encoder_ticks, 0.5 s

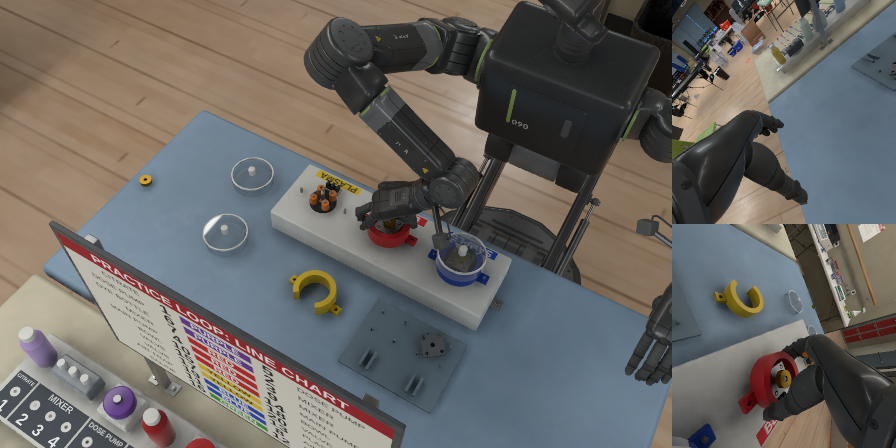R joints 127 23 -122 119 96 -101 143, 396 -180 99, -26 -14 -96, 47 -88 0, 84, tips 14 -4 125, 23 97 127, 6 93 125, -10 43 55, -22 41 51. L joints 88 83 -60 130 73 -79 47, 439 328 179, 0 0 -100, -100 0 0, 96, tips 15 12 123, 21 -106 124, 4 -106 125, -13 -107 122, -28 -104 102. Torso joints 167. Base. Camera 1130 148 1200, -50 -31 -81, -53 85 0
3499,2308,665,3401,3144,899,3674,84,14,-4,125,23,97,127,6,93,125,-10,43,55,-22,41,51,3047,2989,1366,3526,2876,1151,2587,96,15,12,123,21,-106,124,4,-106,125,-13,-107,122,-28,-104,102,167,0,0,2048

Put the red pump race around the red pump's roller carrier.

3497,2301,668,3400,3150,897,3682,69,15,14,127,22,93,128,6,81,125,-10,43,55,-21,41,51,3047,2989,1366,3526,2876,1152,2587,96,15,12,123,21,-106,124,4,-106,125,-13,-107,122,-28,-104,102,167,0,0,2048
